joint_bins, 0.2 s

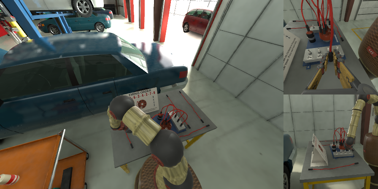R joints -30 27 46 89 -43 67 -17, 427 31 131, -13 -80 -58, -99 14 3, 17. Torso joints 384. Base. Camera 55 170 1009, 66 -23 -71, -32 -95 0

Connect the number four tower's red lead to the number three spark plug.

128 133 133 129 107 142 138 0 128 128 128 128
